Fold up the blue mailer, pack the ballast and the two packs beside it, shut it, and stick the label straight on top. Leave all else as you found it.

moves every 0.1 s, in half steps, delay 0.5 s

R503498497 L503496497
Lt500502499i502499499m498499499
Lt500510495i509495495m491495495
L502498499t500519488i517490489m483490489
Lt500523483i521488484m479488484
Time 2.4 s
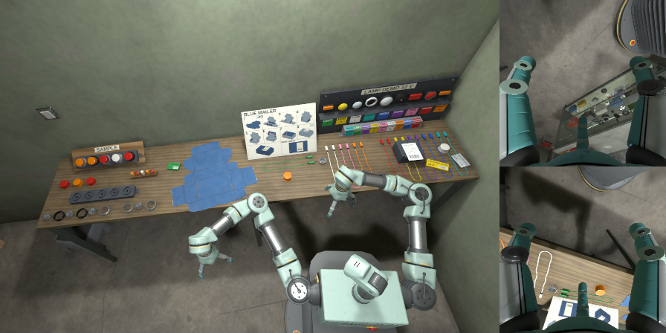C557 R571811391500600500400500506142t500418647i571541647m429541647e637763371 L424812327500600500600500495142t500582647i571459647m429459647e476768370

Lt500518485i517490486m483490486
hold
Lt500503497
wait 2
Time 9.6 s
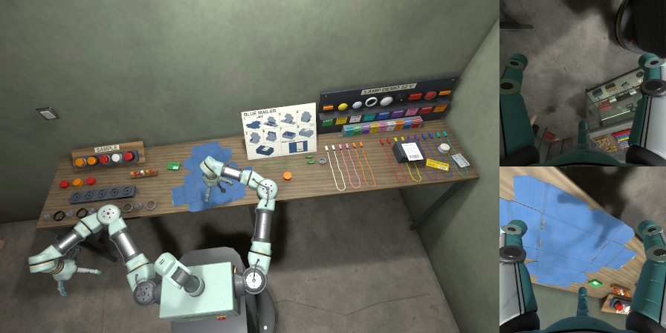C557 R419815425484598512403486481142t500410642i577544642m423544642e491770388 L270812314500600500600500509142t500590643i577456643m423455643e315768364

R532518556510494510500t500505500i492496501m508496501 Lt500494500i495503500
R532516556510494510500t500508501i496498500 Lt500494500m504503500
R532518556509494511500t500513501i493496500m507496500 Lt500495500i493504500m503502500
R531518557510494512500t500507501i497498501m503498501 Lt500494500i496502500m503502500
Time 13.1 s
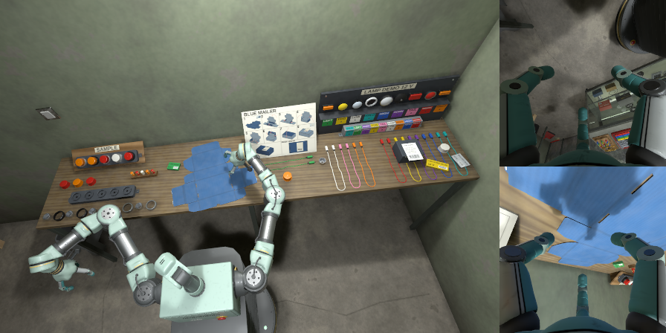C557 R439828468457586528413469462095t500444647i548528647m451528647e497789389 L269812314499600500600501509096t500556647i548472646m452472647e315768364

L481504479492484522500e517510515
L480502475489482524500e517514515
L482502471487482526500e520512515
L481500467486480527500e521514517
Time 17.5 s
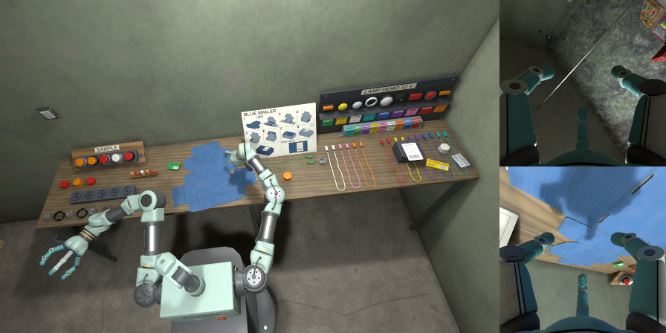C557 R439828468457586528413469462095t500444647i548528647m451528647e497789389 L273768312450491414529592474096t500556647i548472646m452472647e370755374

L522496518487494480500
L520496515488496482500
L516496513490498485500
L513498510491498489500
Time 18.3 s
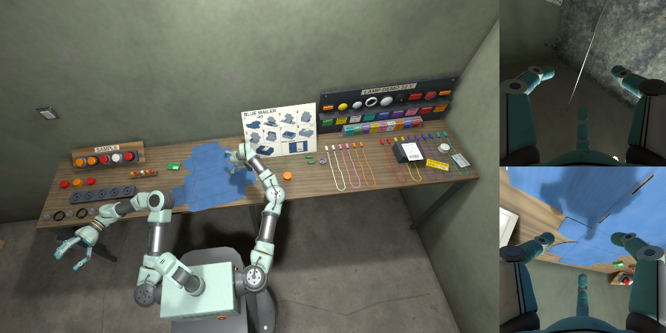C557 R439828468457586528413469462095t500444647i548528647m451528647e497789389 L282766321452488413556572459096t500556647i548472646m452472647e378754373

hold
hold
hold
hold
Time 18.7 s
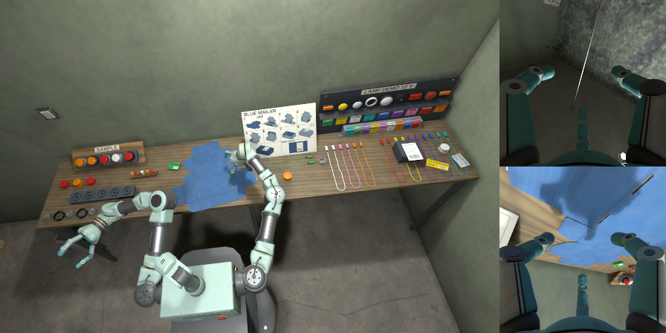C557 R439828468457586528413469462095t500444647i548528647m451528647e497789389 L283766322452487413560567457096t500556647i548472646m452472647e379755373

L497500497
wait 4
Rt500501500i499499500m501500500 L507492499491494520500t500499500i498501500m501500500
Rt500508500i491494500m510495500 L516486500480488542500t500492500i490506500m510505500
Rt500503500i497498500m503499500 L522482505469482558500t500497500i497502500m502501500
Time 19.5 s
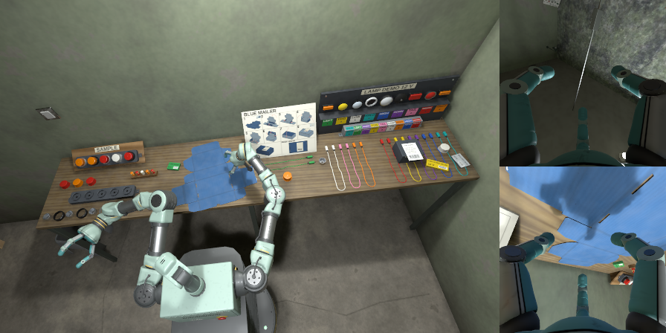C557 R439828468457586528413469462095t500444647i548528647m451528647e497789389 L283767323452487413560567457096t500556647i548472646m452472647e379755373

Rt500507500i496498500m504498500 L526484507467482565500t500493499i496503500m504503499
Ri496498500m504497500 L529486507466486566500t500496499i496502500m504503499
Rm504497500 L532486511466490566500t500496500m504503500
Rt500505500i496498500m504497500 L532488518464496567500t500495500i496503500m504502500
Ri495497499m505497499 L533488528463502566500i495503500m505503500
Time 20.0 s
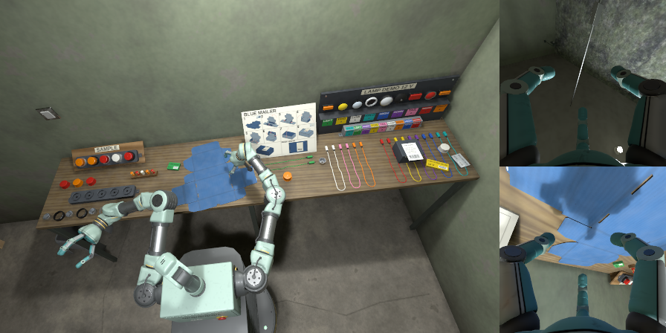C557 R439828468457586528413468462086t500449647i544525647m456525647e497789389 L285765323458475413553572454086t500552647i543475647m456474647e377766378

Rt500514497i483490496m517491496 L534492536463506566500t500486497i483510496m517510496e460622498
Rt500505499i494497499m506497499 L535492544463508566500t500496500i495503500m505503500e457616491
Rt500498501i503502501m497502501 L536492545462512564500t500502501i504498501m497498501e459604487
L536492545460516563500
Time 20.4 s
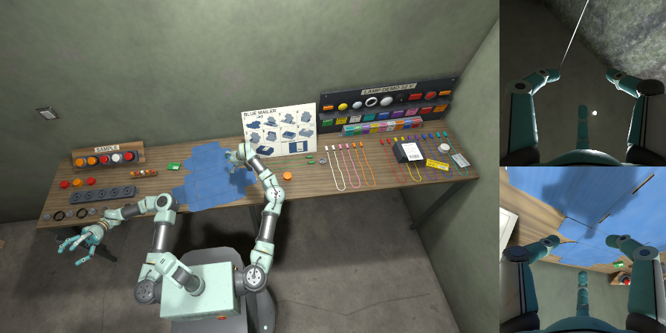C557 R439828468457586528413469462077t500453647i540523647m460523647e497789389 L290762325480447418529577443077t500547647i539477647m460477646e370788383

L538494547461520560500
Rt500498500 L540494547461524560500t500501500
L542492549461526560500
L543488550461526560500
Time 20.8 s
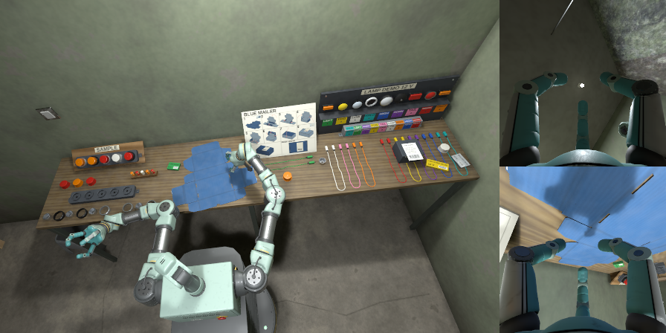C557 R439828468457586528413469462055t500463645i530517645m470517645e497789389 L296760332502427432499568427056t500538646i530483645m470483645e364807382

L546484551461528560500e457554475
Ri501500500 L547478552461530557500
L550472550460530555500
L551466551458530557500
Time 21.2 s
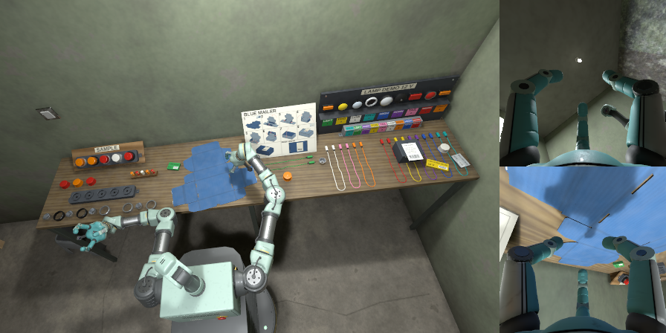C557 R439828468457586528413469462069t500457647i536521647m463521647e497789389 L303759341522417448469545416070t500543647i537479647m463479647e358822378

L554458549458526557500
L554454549455524556500e440498486
L555454546455522556500
L556460547453520556500
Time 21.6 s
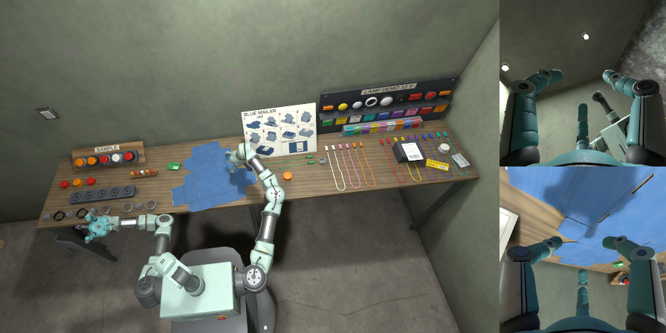C557 R439828468457586528413469462070t500457647i537521647m463521647e497789389 L311756350543418461445511417070t500543647i537479647m463479647e351829375

L554470549450516553500
L553482550446510551500
L550490552443506551500e433490477
L547494555443504551500e432484475
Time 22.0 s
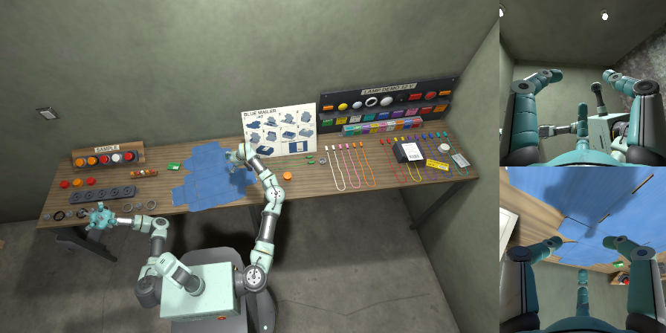C557 R439828468457586528413469462070t500457647i537521647m463521647e497789389 L320750359563427472436472429070t500543647i537479647m463479647e341829372

L543498557442502549500e433476477
L542506559442498546500e436478474
L540520563440496543500e440482474
L539536564439494542500e446488471
